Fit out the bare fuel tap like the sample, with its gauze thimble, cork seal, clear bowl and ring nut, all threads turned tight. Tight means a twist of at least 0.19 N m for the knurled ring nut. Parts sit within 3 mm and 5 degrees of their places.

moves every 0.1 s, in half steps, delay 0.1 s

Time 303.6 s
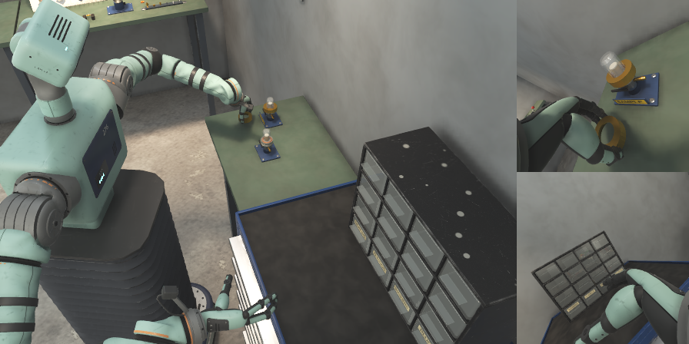C546 R488693357546520586588497453081t513490603i518589604m503590605e377700314 L479758577500600500467500406046t513490605i520432605m505432605e401693573

L526432441500506500500
L534440427500506500500
L540446417500508500500
L541450412500508500500
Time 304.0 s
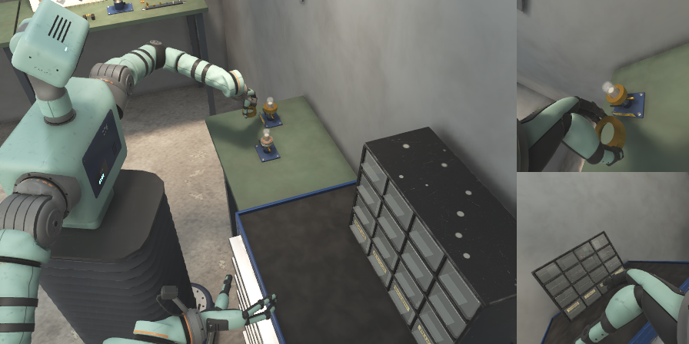C546 R488693356546520586588497453081t513490603i518589604m503590605e377700314 L485744565500600500462500407046t513490605i520432606m505432605e408689574

L542454411500506500500
L539458414500506500500
L534474425498508499500
L527492440497506500500
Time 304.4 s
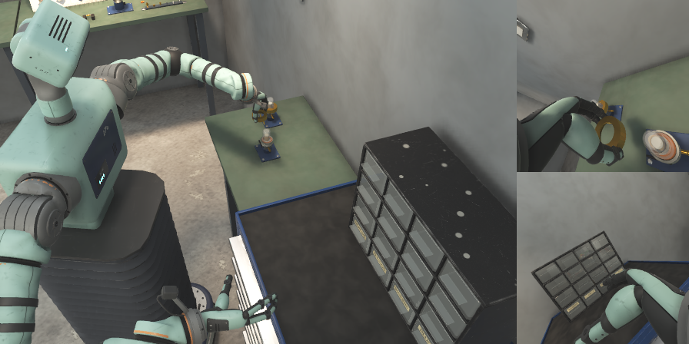C546 R488693356546520586588497453081t513490603i518589604m503590605e377700314 L495733543500600501457501410046t513490605i520432606m505432605e426694566

L518508461499504502500
L508518476500504500500
L502518491498504499500
L498514499
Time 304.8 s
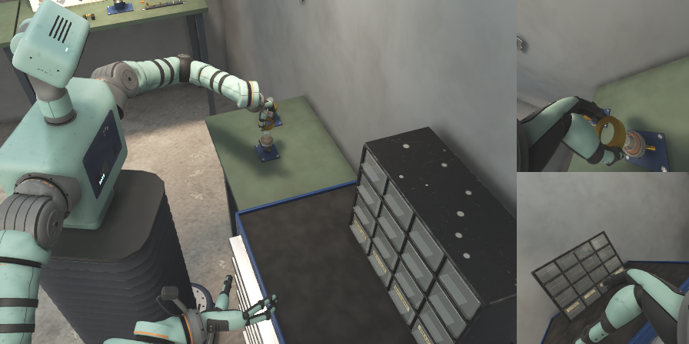C546 R488693356546520586588497453081t513490603i518589604m503590605e377700314 L499736536500600500454500411046t513490605i520432606m505432605e431697562

hold
L497500500
hold
hold
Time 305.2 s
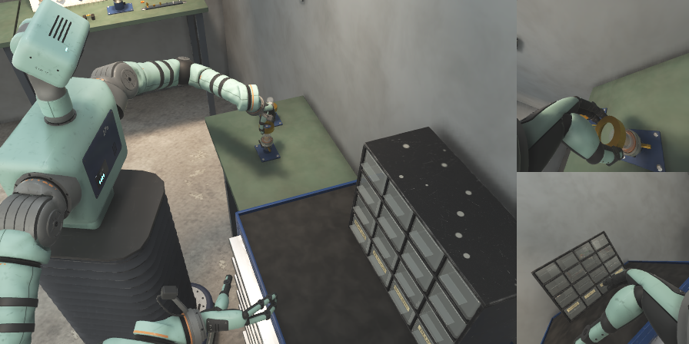C546 R488693356546520586588497453081t513490603i518589604m503590605e377700314 L499738535500600500453500412046t513490605i520432606m505432605e430698562

L499500502
L499504502500500497500
L497510500
L497518500
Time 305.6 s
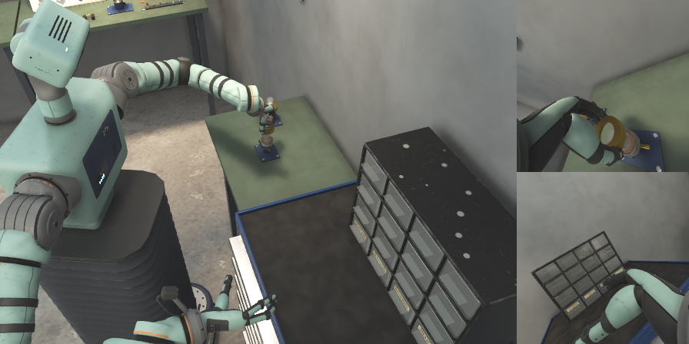C546 R488693356546520586588497453081t513490603i518589604m503590605e377700314 L499739535501600500453500412046t513490605i520432606m505432605e430699562

L497528500
L497532500501500498500
L497530500
L497528500
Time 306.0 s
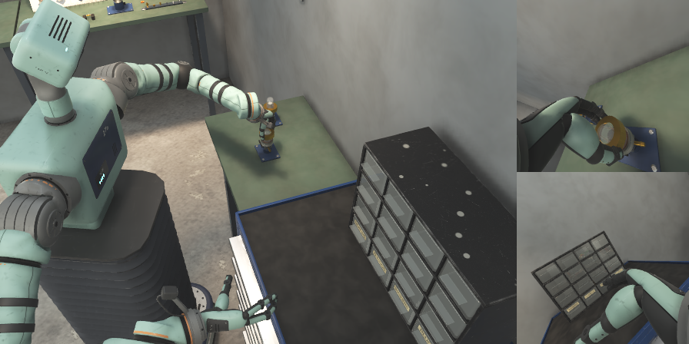C546 R488693356546520586588497453081t513490603i518589604m503590605e377700314 L499746535501600500453501412046t513490605i520432606m505432605e428702561

L499522502
L499512502
L498506499
hold
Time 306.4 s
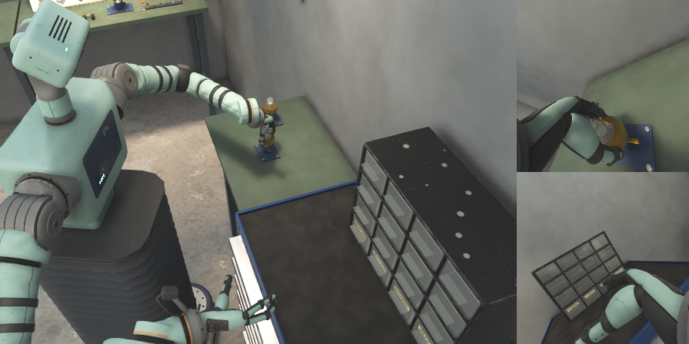C546 R488693356546520586588497453081t513490603i518589604m503590605e377700314 L499751535502600500453501412046t513490605i520432606m505432605e428704560

hold
L499500502
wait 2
L499498502500524500500t501477496i498512498m500511498
L499500502498552499500t501475495i498513498m500512497
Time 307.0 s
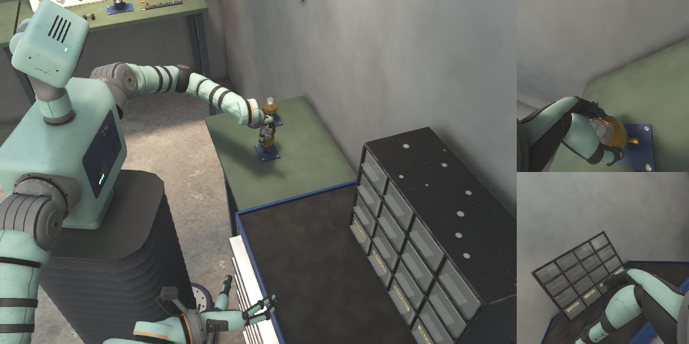C546 R488693356546520586588497453081t513490603i518589604m503590605e377700314 L499751535502600500447501415046t513490605i520432606m505432605e426703561

L499500502498576499500
L497500500500596500500
L497500500500604500500
L497500500499604502500i499513498
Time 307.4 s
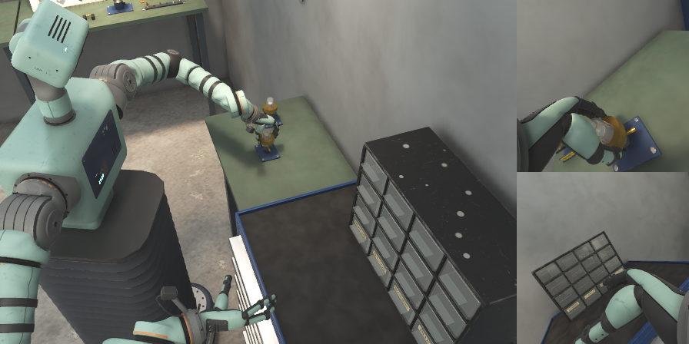C546 R488693356546520586588497453081t513490603i518589604m503590605e377700314 L499751535501600499406500467045t513490604i520432605m504432605e417691571

L497500500499598502500
L497500500497592500500e506432512
L497500500498586499500
L498500503498578499500
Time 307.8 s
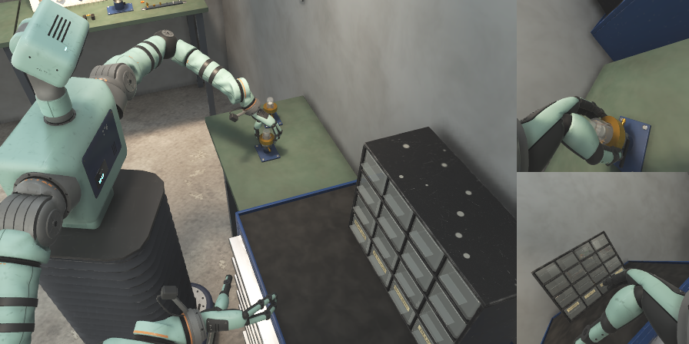C546 R488693356546520586588497453081t513490603i518589604m503590605e377700314 L499751535499600499407500536045t512490604i520433605m504432605e418677573

L500498503498574499500e508530493
L500498503498586499500
L499498502498598499500
L499498502498604499500
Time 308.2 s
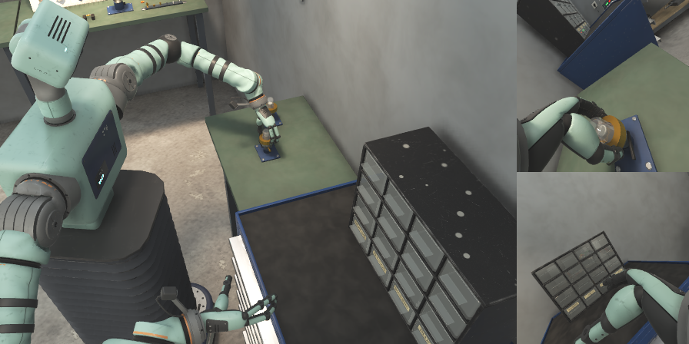C546 R488693356546520586588497453081t513490603i518589604m503590605e377700314 L499751535499600500447500585045t514490604i521432605m505432605e422686570

L500498500498606499500
L500498500500606500500
L500498500500606500500
L500498500500606500500
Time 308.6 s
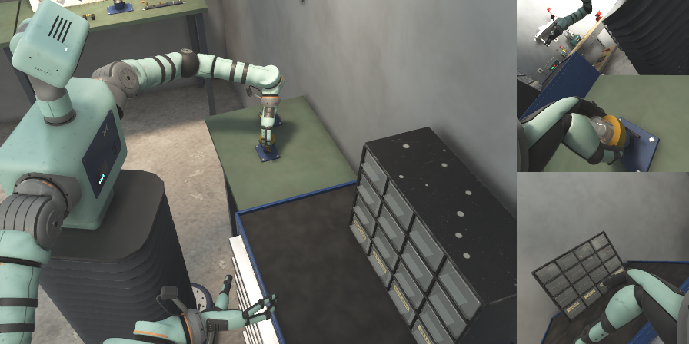C546 R488693356546520586588497453081t513490603i518589604m503590605e377700314 L499751535499600500514500599045t514490604i521432605m505432605e433692563

L500498500500606500500
L500498500501606498500
L500498500501604498500
L500498500502604501500e540490458
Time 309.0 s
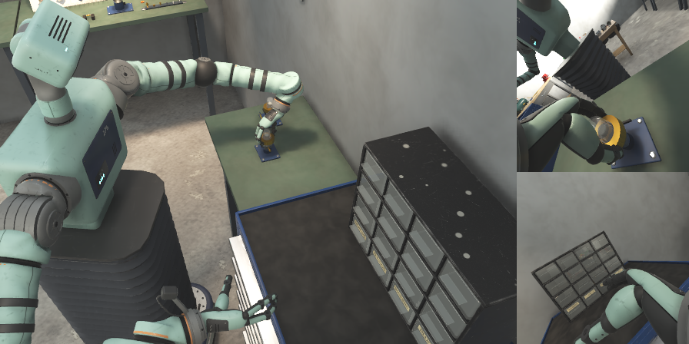C546 R488693356546520586588497453081t513490603i518589604m503590605e377700314 L499751535500600501586500551045t514490604i521432605m505432605e451692548

L500498500502606501500e529480472
L500498500501606498500e520472490
L500498500500604500500t499476495m501513497e507476501
L500498500500590500500e503484505
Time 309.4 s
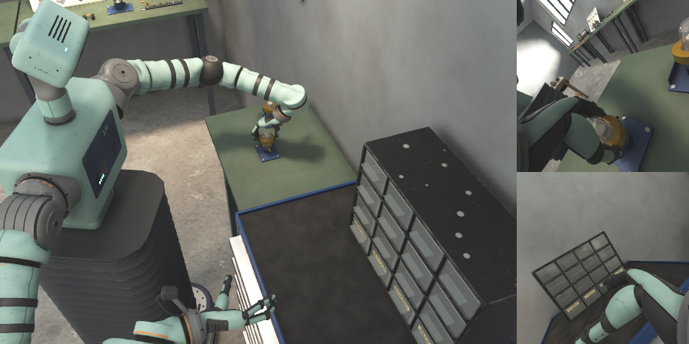C546 R488693356546520586588497453081t513490603i518589604m503590605e377700314 L499751535501600501597500474045t514489604i521432605m505431605e455687545

L500498500500570500500
L500498500500540500500
L500498500500514500500
hold
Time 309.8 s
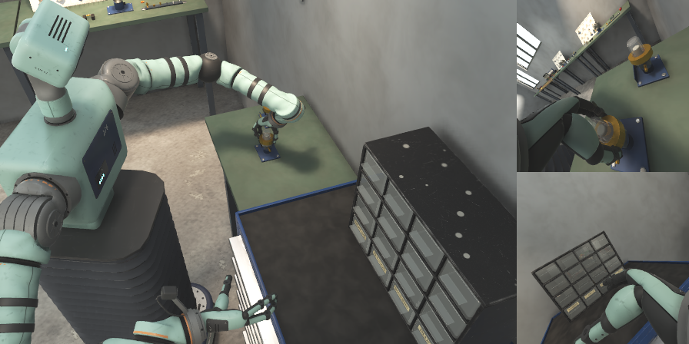C546 R488693356546520586588497453081t513490603i518589604m503590605e377700314 L499751536501600501583500444045t512489604i521432605m505431605e454686547

hold
Lt500485498i499509499m500508499
L498498499500496500500t500498500i500502500m500502500
L498498499500494500500t500501500i500499500m500499500
L498500499500488500500t500501500i500498500m500499500
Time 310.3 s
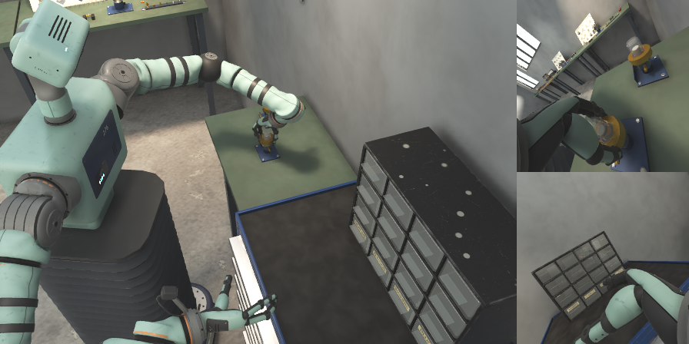C546 R488693356546520586588497453081t513490603i518589604m503590605e377700314 L499751536501600502584500445047t512490604i521431605m505430605e454686547

L498500499500470500500t500502500i499498500m500498500
L497498500500450500500t500502500i499498500m500498500
L499496502500426500500t501507500i499494500m500494500
L499496502500406500500t501505500i500495500m500495500
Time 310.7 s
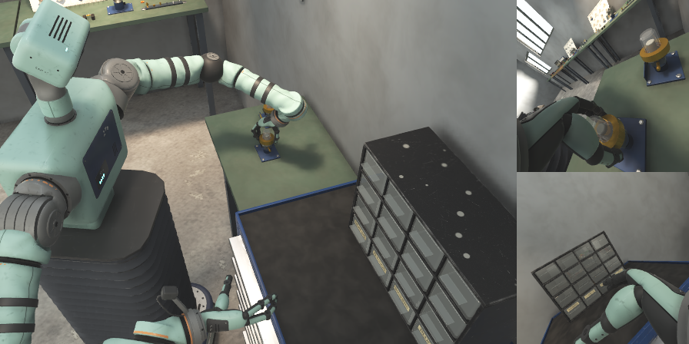C546 R488693356546520586588497453081t513490603i518589604m503590605e377700314 L499752535500600502596500472052t512493604i521428605m505428605e456685545

L497496500500398500500i500498500m500498500
L496496502500398500500
L498498503498400499500
L499498502498400499500
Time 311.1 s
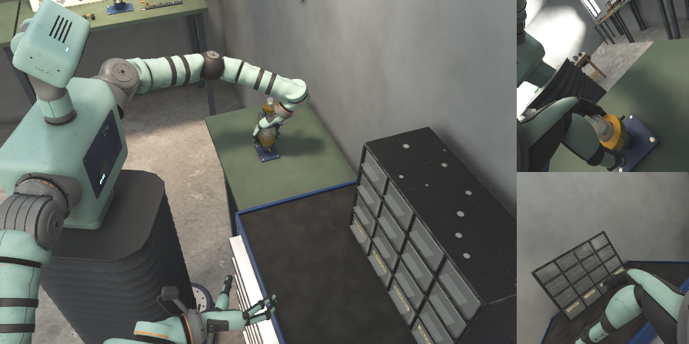C546 R488693356546520586588497453081t513490603i518589604m503590605e376700314 L499751535499600502588500548060t512497604i520425605m505424605e453684549

L497498500500398500500t500499500e447504552
L496496502500398500500
L496496502498398499500
L497496500498398499500
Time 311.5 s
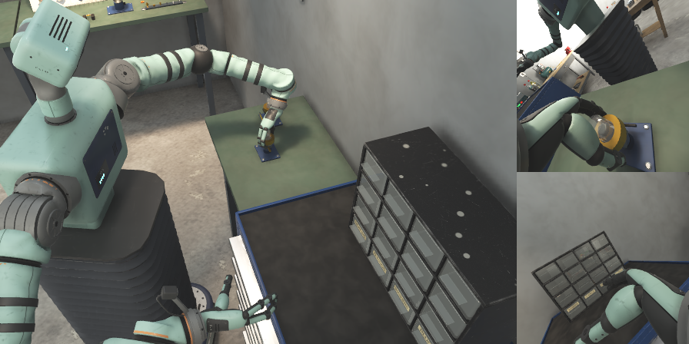C546 R488693356546520586588497453081t513490603i518589604m503590605e377700314 L499752535498600501529500596059t512497604i520425605m505425605e440683561

L497496500500398500500
L497498500501398498500e437456542
L496498499501398498500
L496498499501402498500
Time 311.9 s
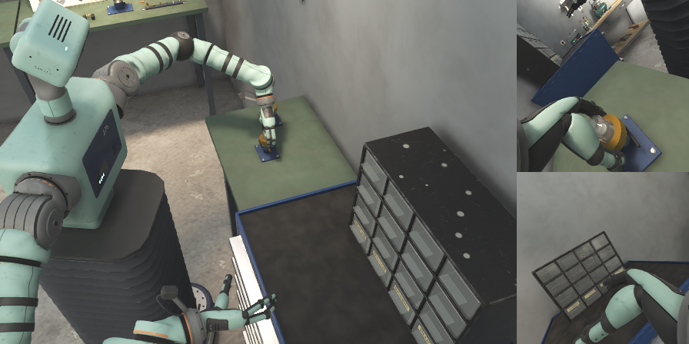C546 R488693357546520586588497453081t513490603i518589604m503590605e377700314 L499752536498600500460499592059t512496604i520425605m505425605e429677569

L497498498500422497500
L497496498500442497500
L497496498498450499500
L495496496497452500500
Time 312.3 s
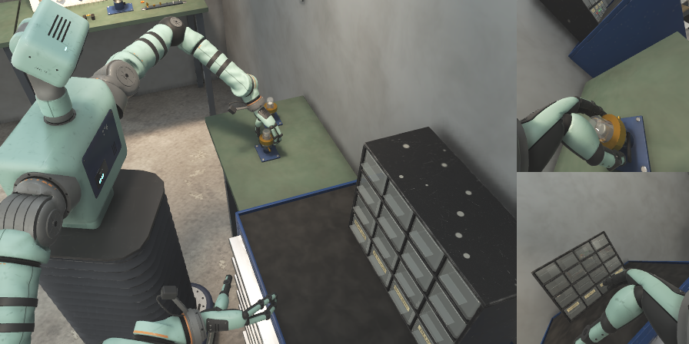C546 R488693356546520586588497453081t513490603i518589604m503590605e377700314 L499752536499600500412500548059t512496604i520425605m505425605e425665571

L497498498500442500500e481524508
L499498502501428498500
L500496503501418498500
L502494501501406498500
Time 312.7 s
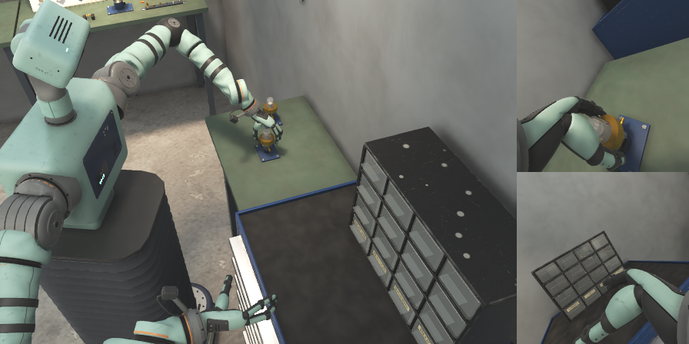C546 R488693356546520586588497453081t513490603i518589604m503590605e377700314 L499752535499600498400500502059t512496604i520425605m505425605e423671572

L500496500501398498500
L498496499501398498500
L498496499502402501500
L498498499502420501500
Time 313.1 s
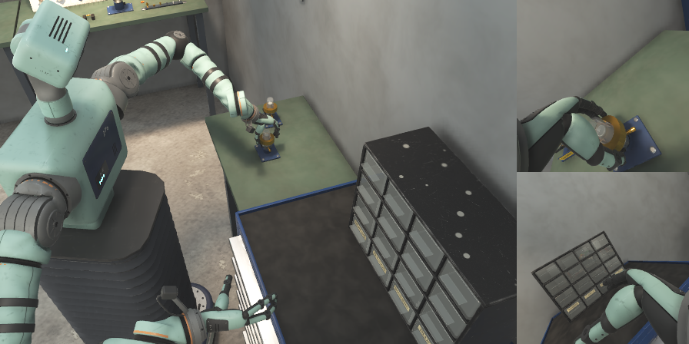C546 R488693356546520586588497453081t513490603i518589604m503590605e377700314 L499751536502600498426500433059t512496604i520425605m505425605e430683567

L498498499502444501500
L497498500502472501500
hold
hold
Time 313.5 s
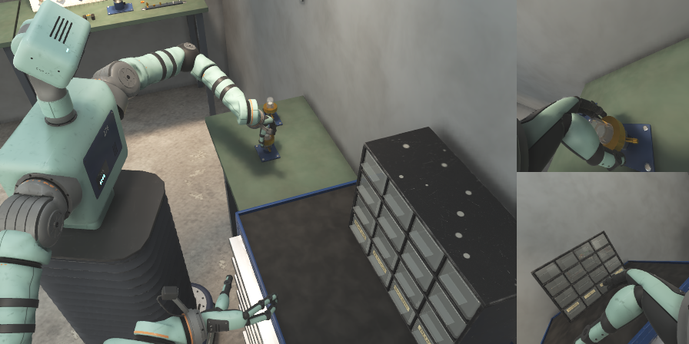C546 R488693356546520586588497453081t513490603i518589604m503590605e377700314 L499751536502600500453501412059t512496604i520425605m505425605e435687564

hold
Lt500496500i500504500m500504500
Lt500495500i500505500m500505500
Lt500495500m500505500
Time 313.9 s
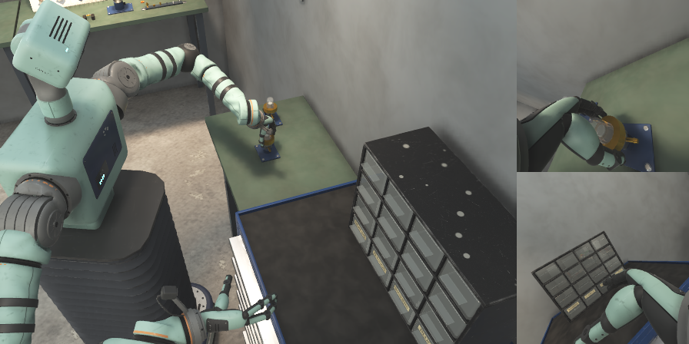C546 R488693356546520586588497453081t513490603i518589604m503590605e377700314 L499751535502600500453501412053t513494604i520428605m505427605e435687564

Lt500495500i500505500m500505500
Lt500501500i500505500m500505500
Lt500501500i500505500m500502500
Lt500493500i499502500m500503499
Lt501482498i499506499m500506498
Lt502473495i499510498m500511497
Li499511498
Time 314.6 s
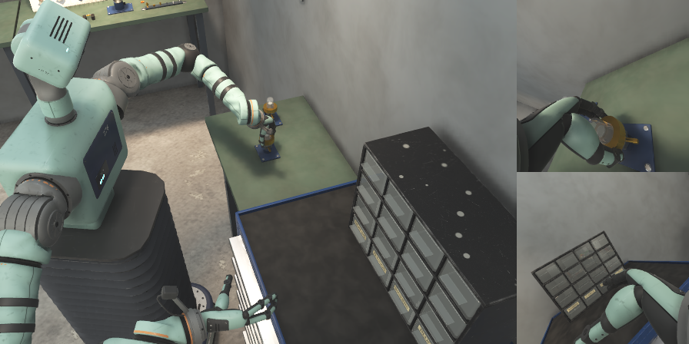C546 R488693356546520586588497453081t513490603i518589604m503590605e377700314 L499752535502600500453500412047t512491604i520432605m505432605e435687564

L499496502500506500500t502474495i499513498m500513497
L499496502500528500500
L499496502500554500500
L499498502498580499500
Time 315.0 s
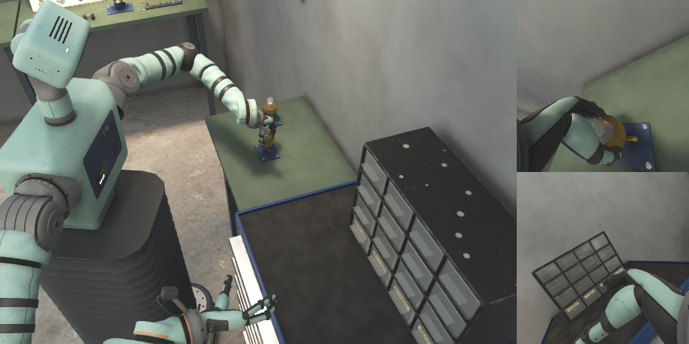C546 R488693356546520586588497453081t513490603i518589604m503590605e377700314 L499752535501600500440500420046t513490604i520432605m505432605e431685567

L499498502498596499500
L497498500498604499500
L499498502500602500500
L497498500500588500500e488450509
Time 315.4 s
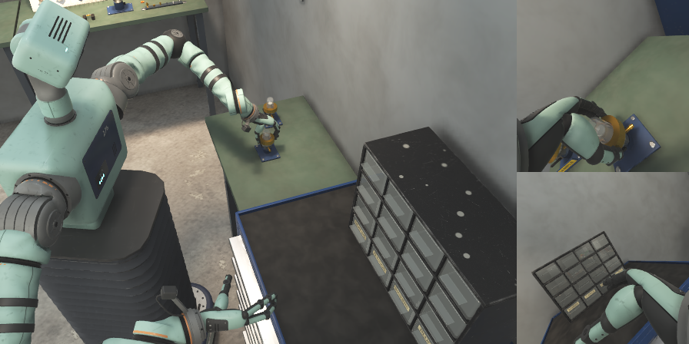C546 R488693356546520586588497453081t513490603i518589604m503590605e377700314 L499752535500600499402500480045t513490604i521432605m505432605e422674572

L497498500497578500500
L497498500497570500500
L497498500498560499500
L499498502501554498500
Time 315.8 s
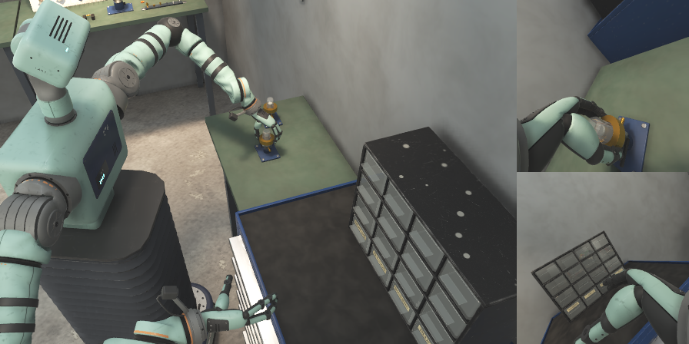C546 R488693356546520586588497453081t513490603i518589604m503590605e377700314 L499752535499600498407500537045t512490604i521432605m505432605e424666572

L499496502501552498500
L499498502500560500500
L498498499500582500500
L498496499498600499500
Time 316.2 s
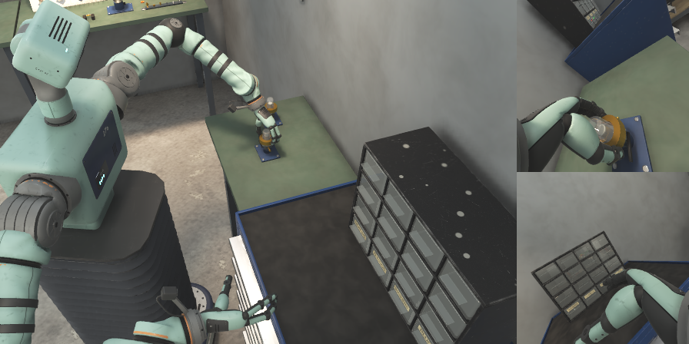C546 R488693356546520586588497453081t513490603i518589604m503590605e377700314 L499752536499600500432499573045t514490604i521432605m505432605e426673571

L498496499497606500500
L498496499500606500500
L498496499500606500500
L497496500500606500500
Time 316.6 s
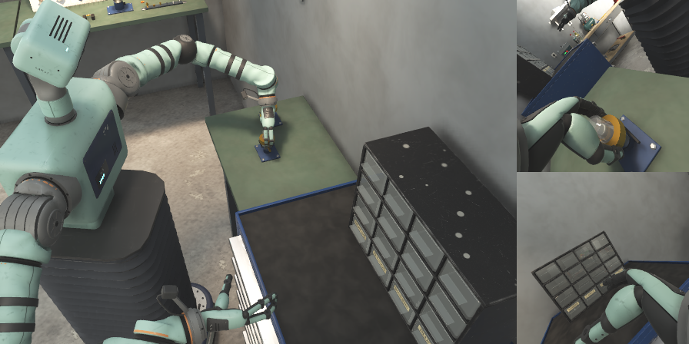C546 R488693357546520586588497453081t513490603i518589604m503590605e377700314 L499752535499600500504500600045t514490604i521432605m505432605e438684562

L497496500501606498500
L497496500503606500500
L499496502503606500500t499474495
L499498502503606500500e546498447
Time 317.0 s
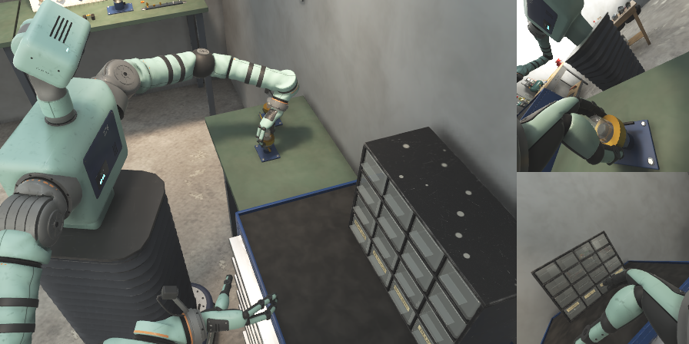C546 R488693356546520586588497453081t513490603i518589604m503590605e377700314 L499752535499600500575500567045t514490604i521432605m505432605e451687550

L499498502503606500500
L499496502502606501500
L499496502503606500500
L500498500503598500500e499498502
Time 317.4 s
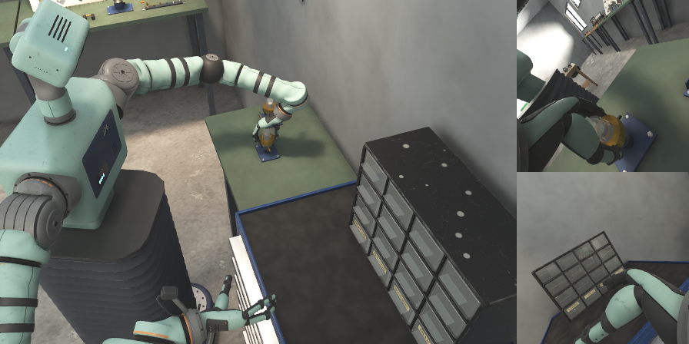C546 R488693356546520586588497453081t513490603i518589604m503590605e377700314 L499752535500600500600500493045t513490604i521431605m505432605e455687545

L500496500503578500500
L500496500501554498500e497494508
L500496500501528498500
hold
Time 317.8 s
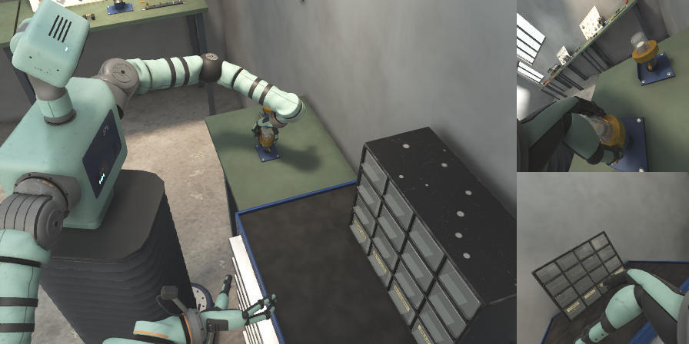C546 R488693356546520586588497453081t513490603i518589604m503590605e377700314 L499752535501600501583500445045t513490604i521431605m505432605e454686547

hold
L500496500501498498500t500485498i499508500m500508499
L500496500501496498500t500497500i500501500m500501500
L500496500501494498500t500501500i500499500m500499500
